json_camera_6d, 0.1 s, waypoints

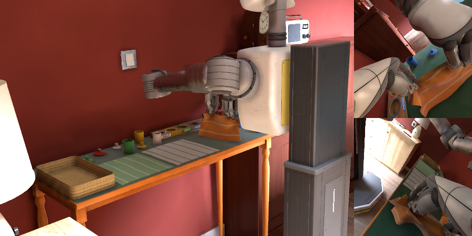R 262 -10 1958, 5 97 24, -74 19 -65, 0, tips 19 50 132, 25 63 134, 5 54 134, -12 56 131. L 167 -31 2059, 4 97 24, -74 19 -65, 0, tips 18 -48 133, 24 -62 134, 3 -50 134, -11 -52 131. Base. Camera 596, -4 -97 -24
{"right": {"position": [0.262, -0.010, 1.958], "rotation": [0.675, 0.143, -0.724, -0.737, 0.193, -0.648], "gripper": 0.000, "thumb": [0.019, 0.050, 0.132], "index": [0.025, 0.063, 0.134], "middle": [0.005, 0.054, 0.134], "ring": [-0.012, 0.056, 0.131]}, "left": {"position": [0.167, -0.031, 2.059], "rotation": [0.674, 0.155, -0.722, -0.737, 0.192, -0.647], "gripper": 0.000, "thumb": [0.018, -0.048, 0.133], "index": [0.024, -0.062, 0.134], "middle": [0.003, -0.050, 0.134], "ring": [-0.011, -0.052, 0.131]}, "base": [0.000, 0.000, 0.000]}

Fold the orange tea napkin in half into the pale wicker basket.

{"right": {"position": [0.262, -0.022, 1.954], "rotation": [0.681, 0.149, -0.717, -0.730, 0.207, -0.651], "gripper": 0.000, "thumb": [0.021, 0.078, 0.116], "index": [0.022, 0.049, 0.128], "middle": [0.005, 0.044, 0.129], "ring": [-0.012, 0.056, 0.131]}, "left": {"position": [0.166, -0.044, 2.056], "rotation": [0.669, 0.151, -0.728, -0.742, 0.193, -0.642], "gripper": 0.000, "thumb": [0.022, -0.080, 0.116], "index": [0.023, -0.047, 0.128], "middle": [0.005, -0.042, 0.129], "ring": [-0.011, -0.054, 0.132]}, "base": [0.000, 0.001, 0.000]}
